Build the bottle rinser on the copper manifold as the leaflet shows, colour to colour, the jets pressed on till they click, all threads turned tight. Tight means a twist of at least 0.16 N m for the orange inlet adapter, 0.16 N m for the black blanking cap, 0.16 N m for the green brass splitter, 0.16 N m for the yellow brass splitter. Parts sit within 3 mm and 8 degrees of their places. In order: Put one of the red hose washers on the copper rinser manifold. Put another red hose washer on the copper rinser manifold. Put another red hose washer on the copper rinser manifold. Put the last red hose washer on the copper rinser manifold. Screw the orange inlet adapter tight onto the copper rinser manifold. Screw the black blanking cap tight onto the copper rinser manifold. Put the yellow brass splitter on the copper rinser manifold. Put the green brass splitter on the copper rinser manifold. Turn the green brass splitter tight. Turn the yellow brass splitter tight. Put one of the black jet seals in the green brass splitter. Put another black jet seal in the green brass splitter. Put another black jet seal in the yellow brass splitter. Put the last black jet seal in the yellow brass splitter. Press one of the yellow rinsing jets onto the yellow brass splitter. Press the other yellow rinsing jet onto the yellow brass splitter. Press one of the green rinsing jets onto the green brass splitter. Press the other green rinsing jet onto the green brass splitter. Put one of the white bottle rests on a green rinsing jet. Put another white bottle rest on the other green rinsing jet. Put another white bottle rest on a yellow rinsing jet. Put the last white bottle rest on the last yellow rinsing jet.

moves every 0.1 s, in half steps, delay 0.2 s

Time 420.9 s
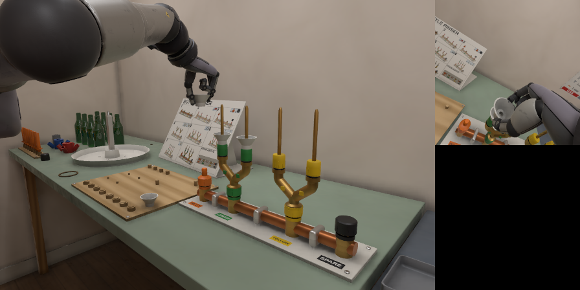C512 R492510424496594535587486547017t513518604i513558605m506538553r492536547e457491326

R605462440498532500500
R607474438498530498500
R607486438498528498500
R603506442500526498500
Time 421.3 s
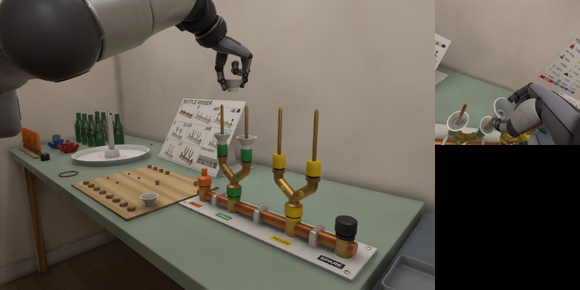C512 R511502413503594535595487528017t513518604i513558605m506538553r492536547e458490327

R593526447500522498500
R565540463500518498500
R536540479t500510498r500501500
R512528492500506498500
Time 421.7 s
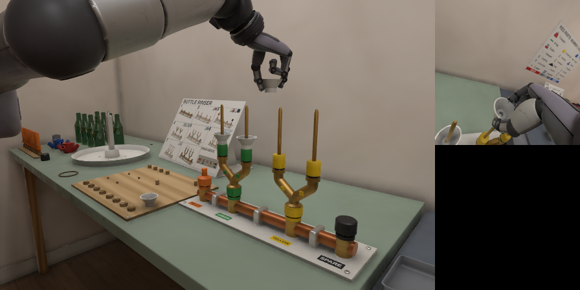C512 R530504403509594534598486513017t513518604i513558605m506538553r492536547e459490328

hold
hold
hold
R498502504500500498500
